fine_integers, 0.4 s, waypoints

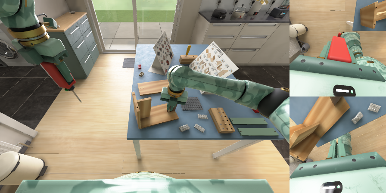R 426 -131 239, -1 0 -100, -26 -97 0, 6. L 401 282 468, 1 2 -100, -24 -97 -2, 42. Base. Head 0 50. Camera 109 0 710, 64 0 -77, 0 -100 0
42597,-13109,23887,31113,-4041,-72,605,40112,28236,46841,-31003,3699,-110,4177,0,0,0,-14,8737

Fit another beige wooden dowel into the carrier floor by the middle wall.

43425,-982,28074,30631,-7145,-35,0,40084,28221,46946,-31010,3701,-114,3182,1,10,-1,-20,8737
